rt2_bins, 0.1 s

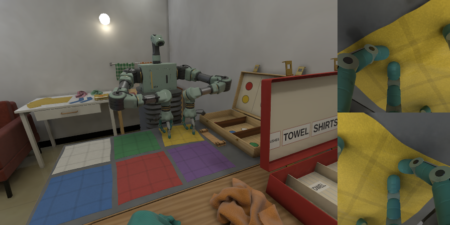R 367 -57 15, -1 0 -100, -99 12 1, 53, tips 0 -73 147, 13 8 146, -13 8 146. L 387 104 15, -1 0 -100, 99 -12 -1, 53, tips 0 73 147, 14 -8 147, -13 -7 147. Base. Camera 1243 -360 484, -88 32 -34, 35 93 -3

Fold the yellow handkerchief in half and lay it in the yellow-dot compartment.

0 128 128 128 128 128 128 160 128 128 128 128 128 128 128 128 128 128 128 128 128 128 128 177 128 128 128 128 128 128 128 128 128 128 128 128
